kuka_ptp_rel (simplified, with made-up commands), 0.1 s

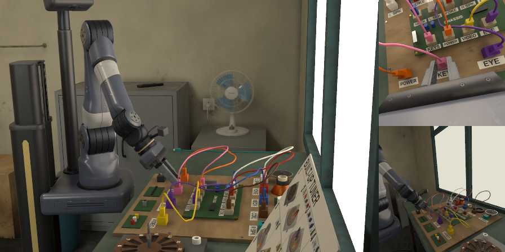R joints 62 15 120 63 34 -102, 333 -279 838, 63 -12 -76, -19 -98 0, 24. Torso joints 353. Base. Camera 334 -1702 1317, 3 98 -22, 100 -4 -2

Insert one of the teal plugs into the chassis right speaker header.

PTP_REL {A1 0.41, A2 -0.66, A3 0.03, A4 -0.91, A5 0.55, A6 0.76}
GRIP(30.0)
